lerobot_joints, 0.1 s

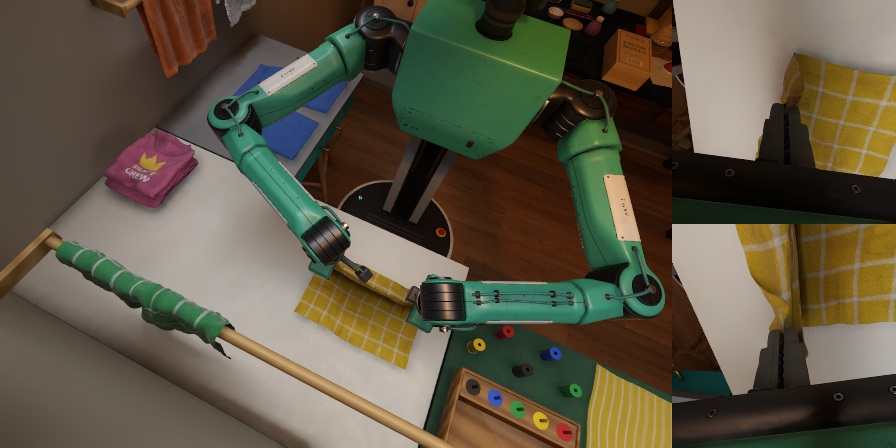R joints 74 32 -78 97 -87 102 -24, 538 -124 893, -29 1 -96, 96 -2 -29, 2. L joints 76 29 -80 93 93 -102 151, 548 110 891, -30 2 -95, 95 -6 -30, 2. Torso joints 598. Base. Camera 871 -35 1664, -48 -14 -87, -42 90 9
{"right_j1.pos": 74.5, "right_j2.pos": 31.9, "right_j3.pos": -78.4, "right_j4.pos": 96.6, "right_j5.pos": -87.2, "right_j6.pos": 101.7, "right_j7.pos": -23.8, "right_grip.pos": 2, "left_j1.pos": 75.7, "left_j2.pos": 28.8, "left_j3.pos": -80.0, "left_j4.pos": 93.2, "left_j5.pos": 92.8, "left_j6.pos": -102.3, "left_j7.pos": 151.2, "left_grip.pos": 2, "t1.pos": 598.4, "forward.pos": 0.0, "left.pos": 0.0, "turn_left.pos": 0.0}

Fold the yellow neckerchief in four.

{"right_j1.pos": 74.3, "right_j2.pos": 30.0, "right_j3.pos": -77.8, "right_j4.pos": 88.7, "right_j5.pos": -85.8, "right_j6.pos": 101.7, "right_j7.pos": -23.0, "right_grip.pos": 4, "left_j1.pos": 77.8, "left_j2.pos": 26.9, "left_j3.pos": -82.7, "left_j4.pos": 85.0, "left_j5.pos": 96.4, "left_j6.pos": -100.4, "left_j7.pos": 151.7, "left_grip.pos": 4, "t1.pos": 598.4, "forward.pos": 0.0, "left.pos": 0.0, "turn_left.pos": 0.0}
